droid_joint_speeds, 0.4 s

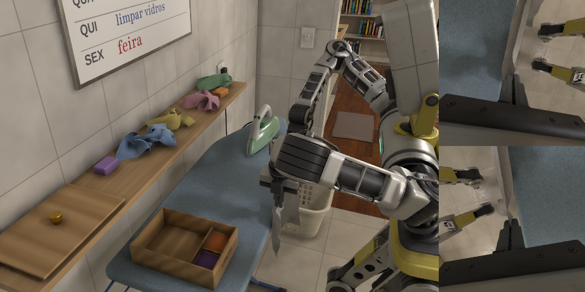R joints 124 33 -128 123 -73 55 -11, 351 -105 952, 1 12 -99, 100 -5 1, 2. L joints 121 28 -125 118 -69 54 160, 362 70 953, -1 -14 -99, -100 10 -1, 2. Torso joints 405. Base. Camera 236 941 1653, 30 -81 -50, -94 -33 -2

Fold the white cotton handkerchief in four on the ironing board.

[-0.30, -0.02, 0.06, -0.31, -0.23, 0.01, -0.10, 0.97, -0.20, -0.11, -0.07, -0.32, -0.13, -0.09, -0.13, 0.96, 0.001, 0.000, 0.000, 0.000]
